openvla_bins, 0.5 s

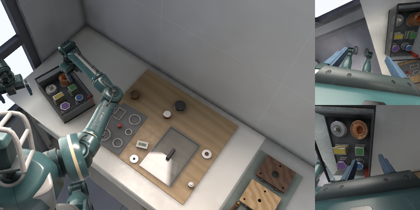R -411 -150 1761, -4 49 87, 59 -69 42, 62. L -627 -39 1578, -3 51 86, 93 -30 21, 110. Base. Camera 2386, 3 -51 -86

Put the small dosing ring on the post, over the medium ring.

209 170 109 130 125 130 145 128 128 128 128 128 128 255 128 128 128
